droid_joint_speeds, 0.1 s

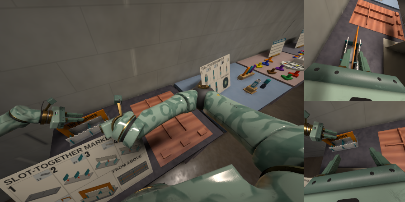R joints 73 12 -91 124 56 -108 -57, 403 76 250, 67 36 -65, 38 -92 -11, 90. L joints 70 56 -86 71 -60 59 -101, 545 282 149, 23 -73 -65, -95 -30 0, 24. Torso joints 395. Base. Camera 124 -21 629, 66 -18 -72, -26 -97 0

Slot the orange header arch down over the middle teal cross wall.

[0.00, 0.00, 0.00, 0.01, 0.00, -0.01, 0.01, 0.19, 0.28, 0.27, 0.02, 0.29, -0.16, 0.21, 0.21, 0.50, 0.001, 0.000, 0.000, 0.00]
